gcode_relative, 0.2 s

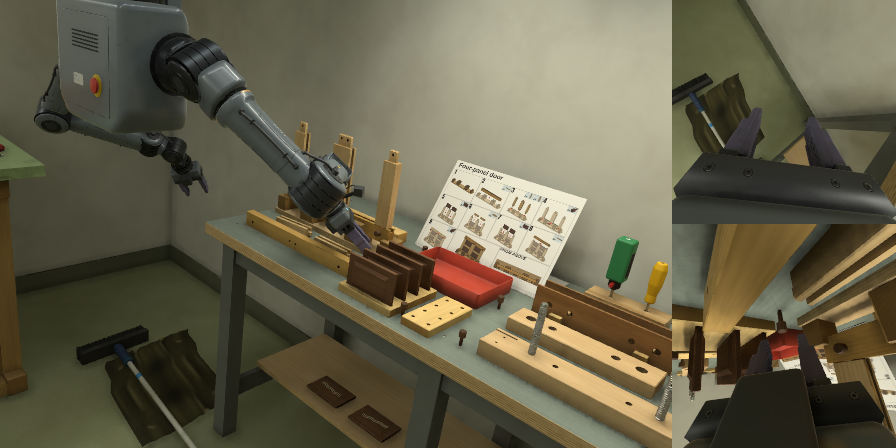R 503 -362 873, 51 -50 -70, 71 71 1, 36. L 455 393 808, 57 23 -79, 68 -67 30, 58. Base. Camera -628 -1287 1452, 69 63 -34, 70 -70 12

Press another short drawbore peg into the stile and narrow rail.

T1 G91 G1 X9.9 Y-11.5 Z-14.8 A-0.1 B0.2 C-0.1 S37.0
